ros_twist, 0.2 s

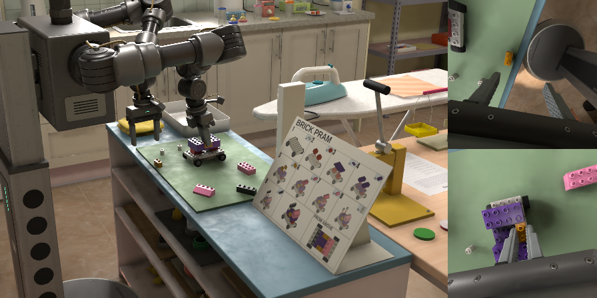R 490 -69 88, 26 1 -97, 2 -100 -1, 14. L 290 -4 113, 0 0 -100, -100 -7 0, 75. Base. Camera -426 -1751 842, 47 80 -38, 86 -51 0

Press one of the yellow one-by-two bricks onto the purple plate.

right_twist: {linear: {x: 0.000, y: 0.000, z: -0.010}, angular: {x: 0.00, y: 0.00, z: 0.00}}
right_gripper: {position: 0.000}
left_twist: {linear: {x: 0.000, y: 0.000, z: 0.000}, angular: {x: 0.00, y: 0.00, z: 0.00}}
left_gripper: {position: 0.075}
cmd_vel: {linear: {x: 0.000, y: 0.000}, angular: {z: 0.00}}
